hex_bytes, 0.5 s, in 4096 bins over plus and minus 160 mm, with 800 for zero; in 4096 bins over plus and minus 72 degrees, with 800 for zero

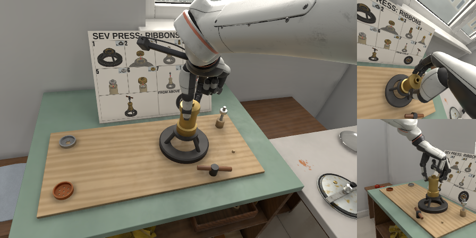R 71 389 509, -1 100 -1, 28 1 96, 51, tips 20 29 177, 34 101 178, 9 102 178, -14 61 79, -31 59 72. Camera 559, 7 65 75, 99 -10 0

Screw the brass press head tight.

7F67FA7F67FB803CC0BE981A7FB7FE800800800800800800800800800800800800
